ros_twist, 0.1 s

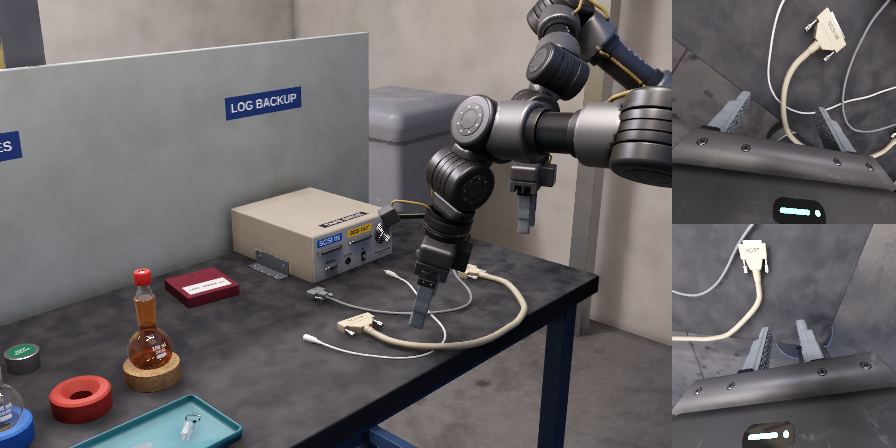R 443 -129 111, 0 0 -100, -40 -92 1, 35. L 657 166 86, 20 -14 -97, -27 -96 8, 88. Camera 760 1224 575, 2 -95 -32, -100 -2 -2

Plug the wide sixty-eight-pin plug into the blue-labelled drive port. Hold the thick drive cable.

right_twist: {linear: {x: 0.030, y: 0.060, z: -0.034}, angular: {x: 0.02, y: -0.02, z: -0.71}}
right_gripper: {position: 0.031}
left_twist: {linear: {x: 0.091, y: -0.069, z: -0.010}, angular: {x: -0.20, y: -0.40, z: -0.41}}
left_gripper: {position: 0.088}
